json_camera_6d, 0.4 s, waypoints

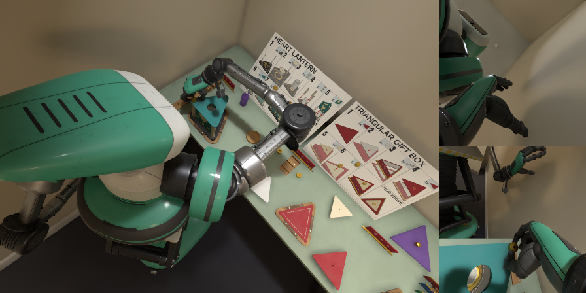R -111 -193 956, -11 37 92, -99 8 -15, 8, tips 18 31 107, 18 63 108, 6 44 71, -10 41 65, -21 40 58. L -485 -137 772, -46 -84 -29, -68 12 73, 96, tips 15 12 123, 21 -106 124, 4 -106 125, -13 -107 122, -28 -104 102. Base. Camera 945, 10 -38 -92
{"right": {"position": [-0.111, -0.193, 0.956], "rotation": [0.131, 0.927, -0.351, -0.985, 0.082, -0.151], "gripper": 0.008, "thumb": [0.018, 0.031, 0.107], "index": [0.018, 0.063, 0.108], "middle": [0.006, 0.044, 0.071], "ring": [-0.010, 0.041, 0.065], "little": [-0.021, 0.040, 0.058]}, "left": {"position": [-0.485, -0.137, 0.772], "rotation": [0.574, -0.530, 0.624, -0.677, 0.123, 0.726], "gripper": 0.096, "thumb": [0.015, 0.012, 0.123], "index": [0.021, -0.106, 0.124], "middle": [0.004, -0.106, 0.125], "ring": [-0.013, -0.107, 0.122], "little": [-0.028, -0.104, 0.102]}, "base": [0.000, 0.000, 0.000]}

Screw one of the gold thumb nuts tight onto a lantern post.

{"right": {"position": [-0.111, -0.192, 0.955], "rotation": [0.128, 0.932, -0.340, -0.985, 0.079, -0.155], "gripper": 0.012, "thumb": [0.010, 0.029, 0.106], "index": [0.026, 0.065, 0.107], "middle": [0.007, 0.044, 0.070], "ring": [-0.010, 0.041, 0.065], "little": [-0.021, 0.040, 0.057]}, "left": {"position": [-0.485, -0.136, 0.772], "rotation": [0.579, -0.527, 0.622, -0.672, 0.124, 0.730], "gripper": 0.096, "thumb": [0.015, 0.012, 0.123], "index": [0.021, -0.106, 0.124], "middle": [0.004, -0.106, 0.125], "ring": [-0.013, -0.107, 0.122], "little": [-0.028, -0.104, 0.102]}, "base": [0.000, 0.000, 0.000]}
